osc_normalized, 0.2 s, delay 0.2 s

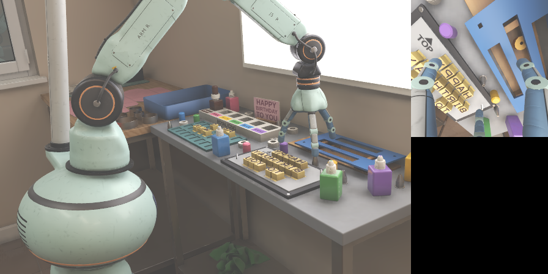R 471 -185 65, 0 0 -100, 46 -89 0, 142, tips 0 -82 147, 70 41 147, -71 41 147. Base. Camera -303 -1029 471, 45 84 -31, 86 -50 -9

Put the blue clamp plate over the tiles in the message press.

[0.028, -0.009, 0.001, 0.001, 0.004, -0.219, -1.00, 0.000, 0.000, 0.000, 0.000, 0.000, 0.000, 0.000, 0.000, 0.000, 0.000, 0.000, 0.000]
